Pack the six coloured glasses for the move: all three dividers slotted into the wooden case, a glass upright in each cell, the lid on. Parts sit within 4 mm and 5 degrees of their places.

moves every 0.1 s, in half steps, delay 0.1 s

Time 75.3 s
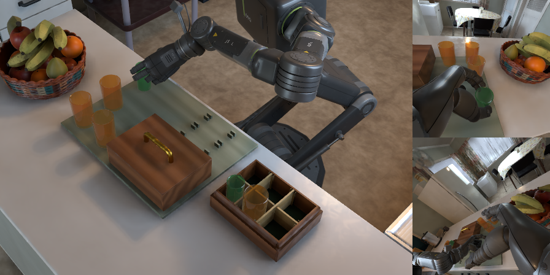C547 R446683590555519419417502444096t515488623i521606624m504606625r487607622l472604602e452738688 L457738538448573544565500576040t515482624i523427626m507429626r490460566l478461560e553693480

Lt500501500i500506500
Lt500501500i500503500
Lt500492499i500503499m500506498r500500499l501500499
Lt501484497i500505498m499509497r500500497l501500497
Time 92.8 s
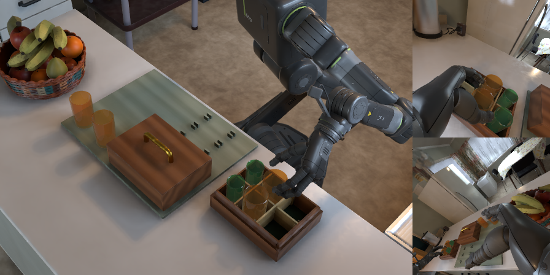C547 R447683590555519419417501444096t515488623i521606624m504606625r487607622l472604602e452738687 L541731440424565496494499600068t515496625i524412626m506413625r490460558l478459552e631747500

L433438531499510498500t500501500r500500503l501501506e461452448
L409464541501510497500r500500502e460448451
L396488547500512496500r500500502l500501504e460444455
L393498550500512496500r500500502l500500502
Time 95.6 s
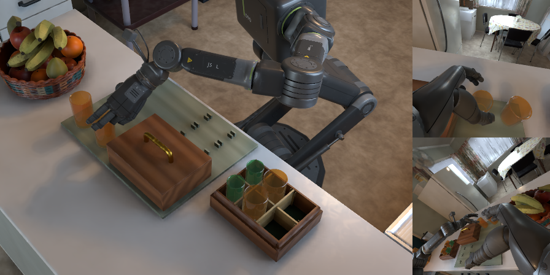C547 R446683590555519419417502444096t515488623i521606624m504606625r487607622l472604602e452738688 L437729486438574524536500593071t515496625i524410626m506411625r490460566l478461560e553696479

L503530501t500497500i500504500m500505500
L503528501t500497500m500505500
L502522499t500497500i500504500m500505500e498500501
Lt500496500i500504500m500505500e498498501
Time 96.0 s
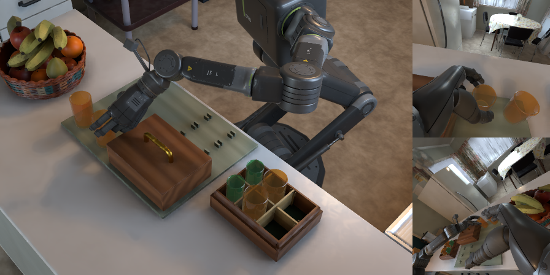C547 R446683590555519419417502444096t515488623i521606624m504606625r487607622l472604602e452738688 L438736486438574524536500593062t515493625i524415626m506417625r490460566l478461560e553699478

Li500504500m500505500
Lt500497500i500505500m500505500
L503498501t500496500i500505500m501500500
Lt500496500i500505500m500499500
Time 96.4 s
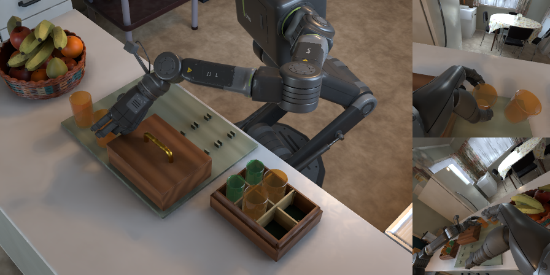C547 R446683590555519419417502444096t515488623i521606624m504606625r487607622l472604602e452738688 L438737486438574524536500593054t515489625i524420626m506422626r490460566l478461560e553699478

Lt500501500i500505500
Lt500498499i500502499m500503499
Lt501491499i499505499m500506499r500499498l501500498
Lt501483498i499507499m500508498r500500497
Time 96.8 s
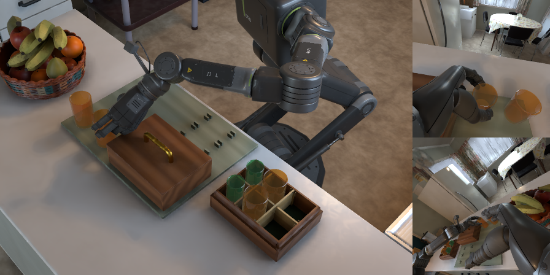C547 R446683590555519419417502444096t515488623i521606624m504606625r487607622l472604602e452738688 L438737486438574524536500593052t515489624i524423625m506422625r490460566l478461560e553699478

Lt501482498i499508499m500508498r500500497l501500497
Lt501481498i499510499m500509498r500500497
L504498500m500510498r500500497l500500498
Lr500500497l500500498
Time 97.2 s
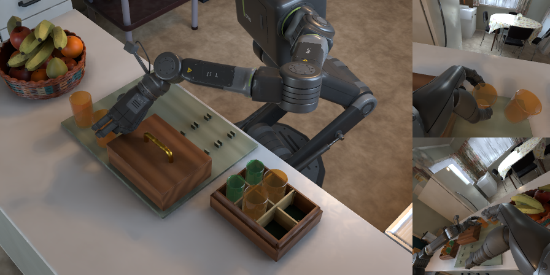C547 R446683590555519419417502444096t515488623i521606624m504606625r487607622l472604602e452738688 L438737486438574524536500593049t515487624i524423625m506422625r490460562l479461556e553699478

Lr500500497l500500498
hold
Lr500499497l500499498
hold
L503488501
L503470501r500499499l500499498
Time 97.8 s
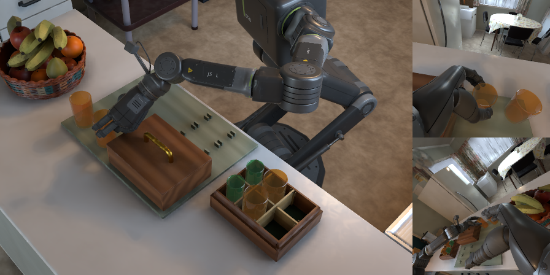C547 R446683590555519419417502444096t515488623i521606624m504606625r487607622l472604602e452738688 L438737486438574524536500593049t515487624i524423626m506423625r490459558l478460553e554699478

L503440501
L503412501500498500500
L510394497500494500500r499499499e501456515
L520386490500492500500e510452515
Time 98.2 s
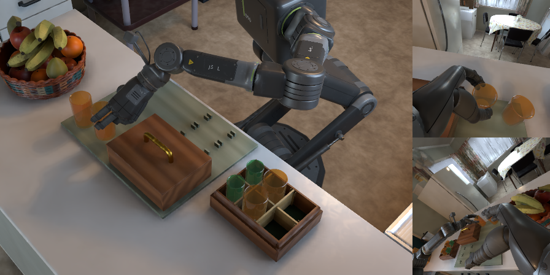C547 R446683590555519419417502444096t515488623i521606624m504606625r487607622l472604602e452738688 L438727486438574524536500593049t515487624i524424626m506423625r490459557l478459551e554696479

L540398478500490500500
L566424458500490500500
L588458443500488500500
L598482436500488500500
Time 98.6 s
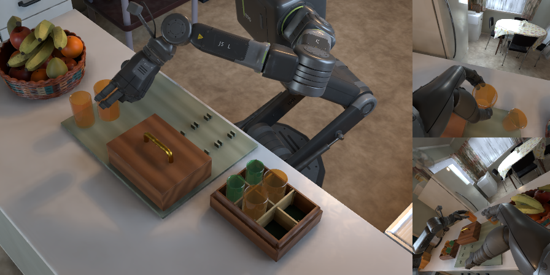C547 R446683590555519419417502444096t515488623i521606624m504606625r487607622l472604602e452738688 L445708481436575520530500596049t515487624i524424626m506423625r490458556l478459551e560689480

L598496436500488500500e581526484
L598500436500488500500e583530488
L599502438499488498500e582538491
L599502438499488498500e575542494
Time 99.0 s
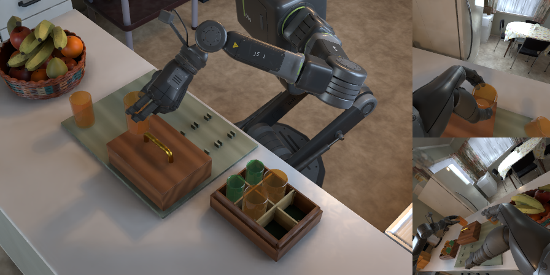C547 R446683590555519419417502444096t515488623i521606624m504606625r487607622l472604602e452738688 L465706468435574514521500598049t515487624i524424626m506423625r490458556l478459551e577694476

L596502437500488500500e572546498
L598500436500488500500e568544502
L599500438500488500500
L599500438499488498500
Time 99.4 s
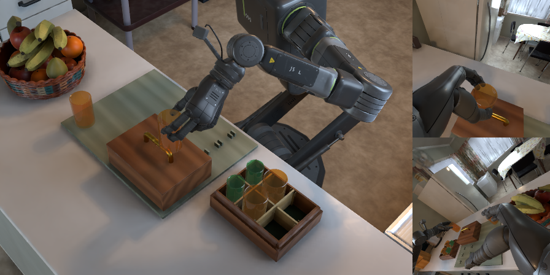C547 R446683590555519419417502444096t515488623i521606624m504606625r487607622l472604602e452738688 L484707454434574509513500599049t515487625i524424626m506423625r490458556l478459551e592704476

L597500439498488501500
L598502436500486500500
L599502438500486500500
L597500439499488498500
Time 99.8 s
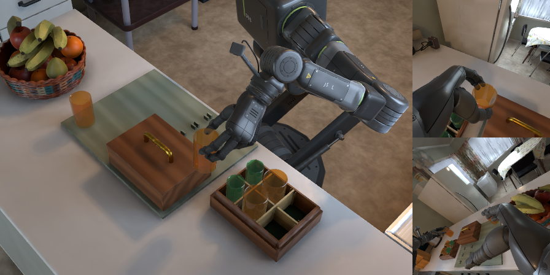C547 R446683590555519419417502444096t515488623i521606624m504606625r487607622l472604602e452738687 L504708441433574503504500600049t515487624i524424626m506423625r490458556l478459551e604714478

L599500438499490498500
L599498438500490500500
L595502440500490500500
L595504440498488501500
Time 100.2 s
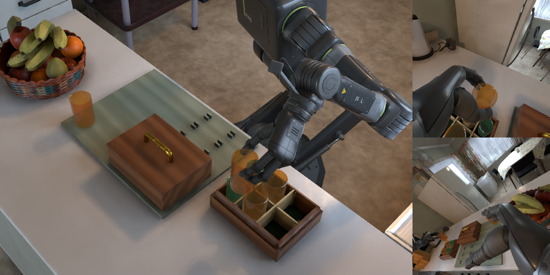C547 R446683589555519419417502444096t515488623i521606624m504606625r487607622l472604602e452738687 L524709428434575498496500600049t515487624i524424626m506423625r490458556l478459551e612722481

L580510449
L557518465500494500500t503481497r500499500
L530518483
L513510494
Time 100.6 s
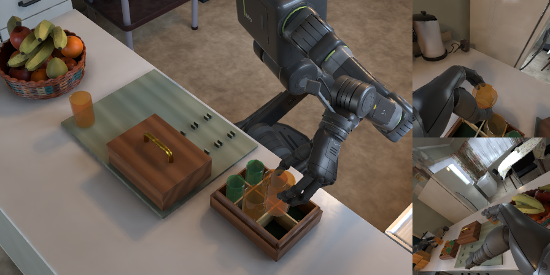C547 R446683589555519419417502444096t515488623i521606624m504606625r487607622l472604602e452738687 L540711417433574494491500600049t515487624i524424626m506423625r490458556l478459551e616727484

L503500501
hold
hold
hold
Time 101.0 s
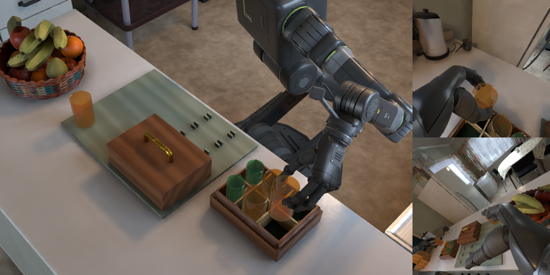C547 R446683590555519419417502444096t515488623i521606624m504606625r487607622l472604602e452738688 L542713416434575494490500599049t516487624i524424626m506423625r490457556l478459551e617728484

hold
hold
L497494504
Lt501482497
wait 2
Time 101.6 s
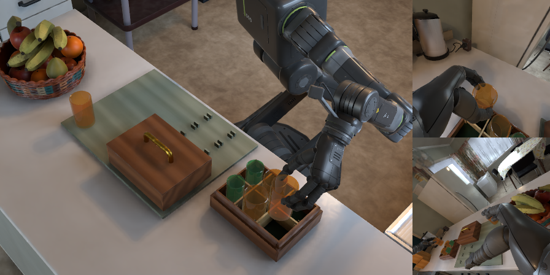C547 R446683589555519419417502444096t515488623i521606624m504606625r487607622l472604602e452738688 L542713416434575494490500600049t516487624i524424626m506423625r490457556l478459551e617728484

L502514504
L502530504499498498500e508518507
L501548502e512526512
L499556503e516526514
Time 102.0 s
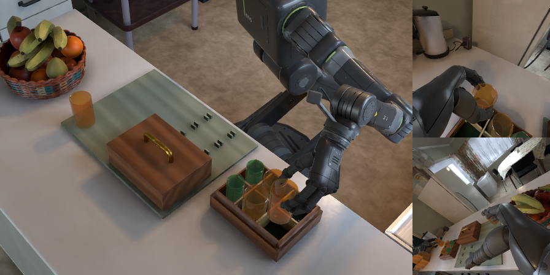C547 R446683590555519419417502444096t515488623i521606624m504606625r487607622l472604602e452738687 L542717416434575493489500599049t515487624i524424626m506423625r490457556l478459551e618730485

L499564503e520528519
L502564504e518528518
L501556502
L501548502
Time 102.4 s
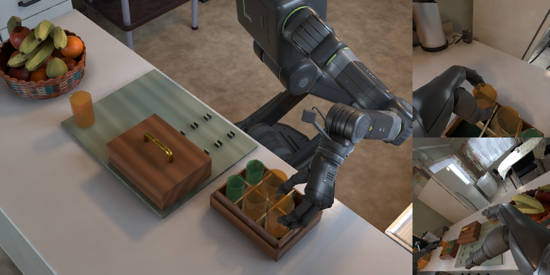C547 R446683589555519419417502444096t515488623i521606624m504606625r487607622l472604602e452738687 L542730416434575493489500599049t515487624i524424626m506423625r490457556l478459551e621735488

L501536502
L502522504
L500508504
hold
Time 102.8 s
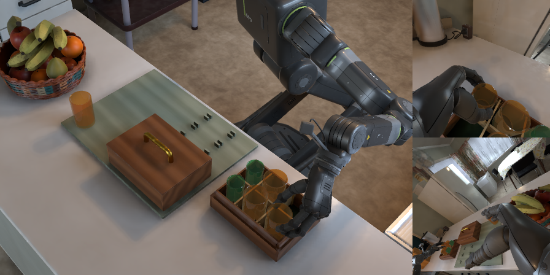C547 R446683589555519419417502444096t515488623i521606624m504606625r487607622l472604602e452738688 L542737416434575493489500599049t516487624i524424626m506423625r490457556l478459551e624738491

Lt500482498
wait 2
Lt500491499i500505499m500504499
L499496503t500500499i500500501m500501500
Lt500501500i500499500m500499500
L501494502t500501500i500499500m500498500
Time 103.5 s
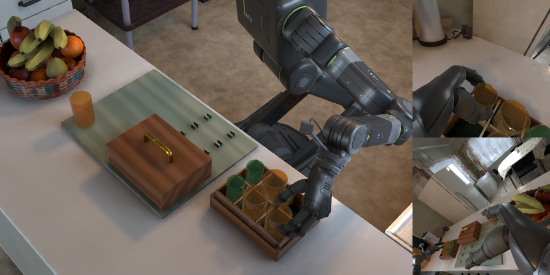C547 R446683590555519419417502444096t515488623i521606624m504606625r487607622l472604602e452738687 L542738416434575493489500599050t515488624i524423626m507422625r490457556l478459551e624738491

L501492502t500502500i500498499
L499486503t500502500i500497500m500497500
L499472503t500507500i499490500m500492500r500501502l500500502
L496458504t500510500i499488500m500488500r500502506l500501503
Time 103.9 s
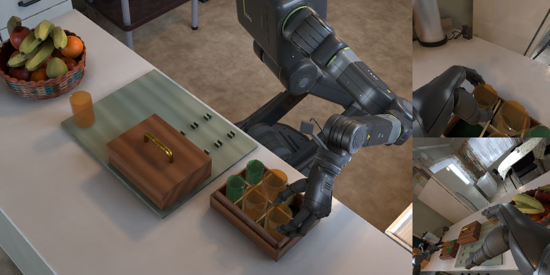C547 R446683589555519419417502444096t515488623i521606624m504606625r487607622l472604602e452738687 L542737416434575493489500599055t515490624i524420625m507420625r490457556l478459551e624737491

L481444516500504500500t500507500r500501505l501502506
L460438531501506502500
L435450550499510503500r500500502l500500503e473476477
L418470560499512503500r500500502l500500502
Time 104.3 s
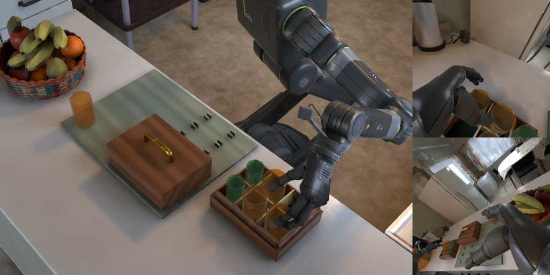C547 R446683589555519419417501444096t515488623i521606624m504606625r487607622l472604602e452738687 L538727419434575494491500600075t515499624i523409626m507409625r490459562l479461556e621733487

L410488567500512504500r500500502
L408496568500512504500r500500502
L409500569500514504500t500499500r500500502l501500501
L408498567500516504500
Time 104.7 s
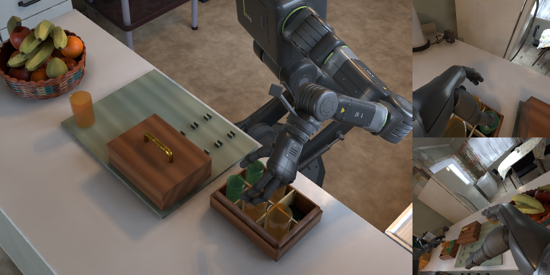C547 R446683590555519419417502444096t515488623i521606624m504606625r487607622l472604602e452738687 L520723431432573499499500600075t515499624i523409626m507408625r490459564l478461558e616728484

L408498567501516506500r500501501
L408498567501514506500r500501501
L409500569500514504500
L409498569500516504500
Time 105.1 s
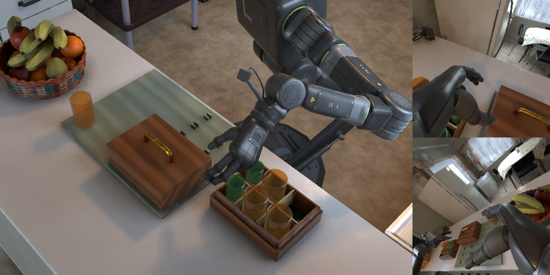C547 R446683589555519419417502444096t515488623i521606624m504606625r487607622l472604602e452738687 L501724445430571507510500600075t515498624i523409626m507408625r490460566l479461559e610721480

L409498569501516506500
L408498567503516505500e442454486
L408498567503516505500e436450487
L410496567500514504500e432454489
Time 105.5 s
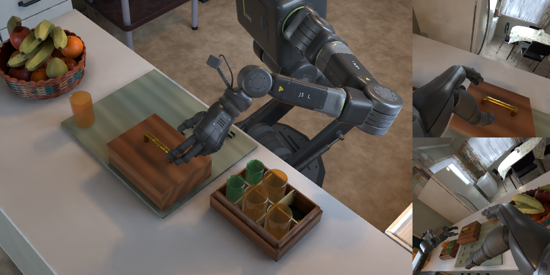C547 R446683589555519419417502444096t515488623i521606624m504606625r487607622l472604602e452738687 L482724459429568515520499598075t515498624i523409626m507408625r490460566l479461559e598712476

L409500569500514504500e425456492
L410498567501514506500
L410496567501516506500
L408500567503516505500
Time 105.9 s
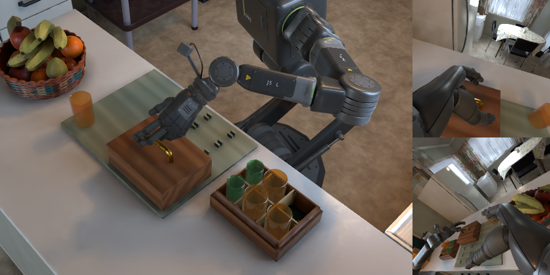C547 R446683590555519419417502444096t515488623i521606624m504606625r487607622l472604602e452738687 L464724472428566523530500595075t515498624i523409626m507408625r490460566l479461559e583703474

L410498567503514505500e413470509
L410498567502512504500
L410496567500512504500
L410498567501512506500
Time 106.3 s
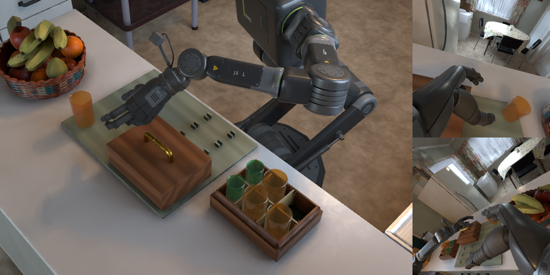C547 R446683590555519419417502444096t515488623i521606624m504606625r487607622l472604602e452738687 L445724486429564531540499592075t515498624i523409626m507408625r490460566l479461559e566697476

L410502567503512505500e409488527
L417504563502510504500
L437514549501508502500
L463522529501504502500
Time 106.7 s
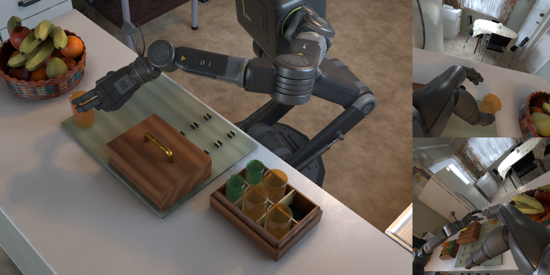C547 R446683590555519419417502444096t515488623i521606624m504606625r487607622l472604602e452738688 L426725499431561538548500588075t515498624i523409626m507408625r490460566l479461559e547695481

L485516510501502502500
L497504504
hold
hold
